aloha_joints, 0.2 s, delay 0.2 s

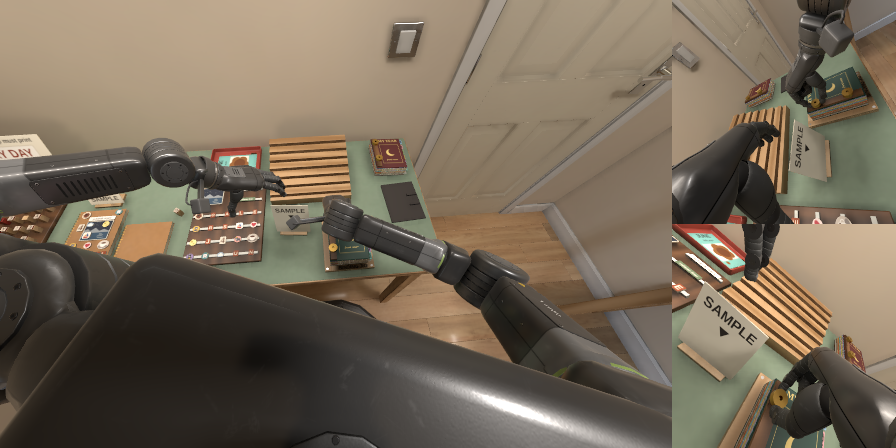R joints 43 5 -82 99 11 -82 64, 356 128 78, 0 1 -100, 92 39 0, 10, tips 15 28 124, 15 63 126, 7 45 63, -10 43 56, -22 42 51. L joints 96 94 -122 128 81 -34 -12, 308 314 164, 0 -1 -100, -72 69 -1, 96, tips 15 23 116, 22 -117 117, 4 -117 119, -13 -118 115, -28 -113 96. Torso joints 396. Base. Head 17 62. Camera 52 22 669, 45 14 -88, 29 -96 0
[1.683, 1.643, -2.127, 2.235, 1.414, -0.588, -0.205, 1.00, 0.015, 0.023, 0.116, 0.022, -0.117, 0.117, 0.004, -0.117, 0.119, -0.013, -0.118, 0.115, -0.028, -0.113, 0.096, 0.757, 0.079, -1.426, 1.730, 0.195, -1.432, 1.120, 0.11, 0.015, 0.028, 0.124, 0.015, 0.063, 0.126, 0.007, 0.045, 0.063, -0.010, 0.043, 0.056, -0.022, 0.042, 0.051, 0.396, 0.000, 0.000, 0.000, 0.295, 1.080]

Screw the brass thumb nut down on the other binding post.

[1.683, 1.641, -2.127, 2.237, 1.408, -0.588, -0.197, 1.00, 0.015, 0.023, 0.116, 0.021, -0.117, 0.117, 0.004, -0.118, 0.118, -0.013, -0.118, 0.115, -0.028, -0.114, 0.095, 0.807, 0.131, -1.451, 1.748, 0.302, -1.301, 0.960, 0.14, 0.015, 0.026, 0.124, 0.015, 0.065, 0.126, 0.007, 0.045, 0.063, -0.010, 0.043, 0.056, -0.022, 0.042, 0.051, 0.396, 0.000, 0.000, 0.000, 0.295, 1.080]
